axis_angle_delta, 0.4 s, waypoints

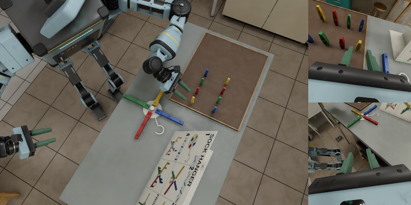R 458 -314 171, 11 81 -58, 99 -13 0, 37. L 627 261 73, 76 32 -56, 40 -92 1, 37. Base. Camera 919 -109 1058, -33 21 -92, 61 79 -4

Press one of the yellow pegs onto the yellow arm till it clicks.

right position: 0.0 0.0 0.0
left position: 2.0 1.2 -1.8; rotation: -0.02 0.00 1.00 0.5
